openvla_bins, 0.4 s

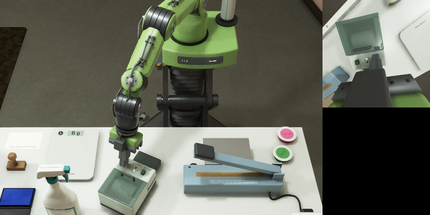R -120 174 1411, -11 81 57, -88 -34 32, 0. Camera 1281, -1 -66 -75

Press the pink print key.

129 118 119 128 128 128 109
